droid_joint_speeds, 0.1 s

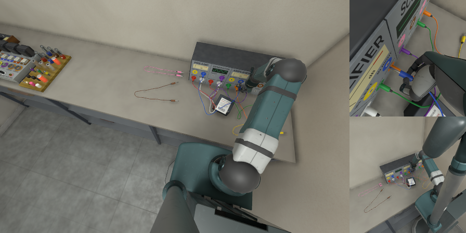R joints 13 63 79 24 89, 691 -109 952, 32 54 -78, -1 -82 -58, 2, tips 18 34 106, 18 57 108, 6 45 62. Torso joints 827. Base. Camera -2 189 1756, 40 11 -91, 26 -96 0

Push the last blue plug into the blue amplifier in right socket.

[0.01, 0.03, -0.05, -0.04, 0.03, 1.00, 0.000, 0.000, 0.000, 0.000, 0.000, 0.000, 0.000, 0.000, 0.000, 0.000, 0.000, 0.000, 0.00]
